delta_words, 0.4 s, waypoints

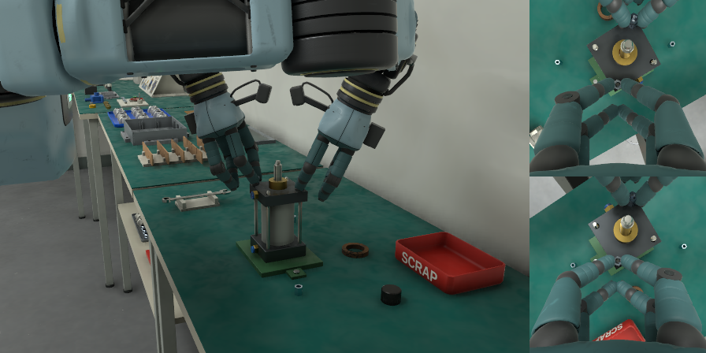R 71 238 726, -41 91 8, 18 0 98, 4, tips 18 -10 130, 19 11 130, -19 4 128, -19 -7 128. L -34 236 763, 35 93 -7, -18 0 -98, 4, tips 19 10 130, 19 -10 131, -19 -5 128, -19 6 128. Base. Camera 359, 0 29 96, 100 1 0

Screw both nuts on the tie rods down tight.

R left 13 up 1 near 14 cw 62 close 4t500512495i500481491m500486492r500515492 L right 13 up 1 away 15 tipnear 1 cw 62 close 4t500485493i500522488m500515492r500485492
